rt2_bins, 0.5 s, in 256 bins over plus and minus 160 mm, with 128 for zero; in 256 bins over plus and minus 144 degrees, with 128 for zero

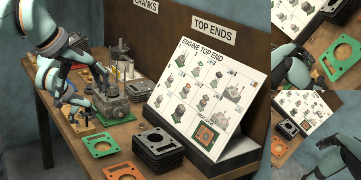R 339 -355 1161, 0 0 -100, 100 0 0, 81, tips 13 -10 103, 18 89 104, 3 90 105. L 448 -23 870, 0 0 -100, -100 0 0, 21, tips 13 -16 91, 13 -63 91, 5 -37 63. Base. Camera 143 -970 1477, 42 79 -44, 89 -46 2

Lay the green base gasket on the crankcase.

0 128 128 128 128 128 128 0 128 128 128 128 128 128 128 128 128 127 130 107 128 128 128 204 129 128 128 129 131 128 128 128 128 128 128 128
